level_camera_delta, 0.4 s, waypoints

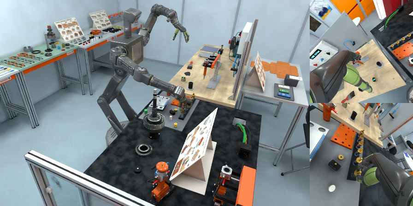R 228 897 1323, -1 100 0, 66 1 75, 16, tips 15 32 124, 24 63 125, 6 62 125, -10 40 66, -22 40 59. L 231 553 1874, 0 100 0, -92 0 40, 96, tips 15 12 123, 21 -106 124, 4 -106 125, -13 -107 122, -28 -104 102. Base. Camera 1834, 2 54 84, 100 -3 0

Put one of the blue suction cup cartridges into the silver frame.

R500500500500499499492t500504501i500496501m500495500r500500499l500500500 L500500501500500500500
